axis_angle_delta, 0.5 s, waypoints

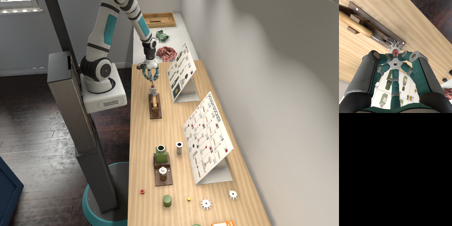R 396 266 179, 0 0 -100, 54 84 0, 30, tips 0 -22 147, 22 -7 146, 13 18 146, -14 19 147, -21 -7 146. Base. Camera 72 -1038 1059, 24 70 -67, 94 -34 -2

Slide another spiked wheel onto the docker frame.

position: 0.0 0.0 -1.3; rotation: 0.68 -0.74 -0.01 0.1; gripper: 1.5; thumb: 0.0 1.3 -0.7; index: -1.6 0.5 -0.8; middle: -0.9 -1.3 -0.8; ring: 1.1 -1.5 -0.9; little: 1.5 0.4 -0.8
base: 0.0 0.0 0.0
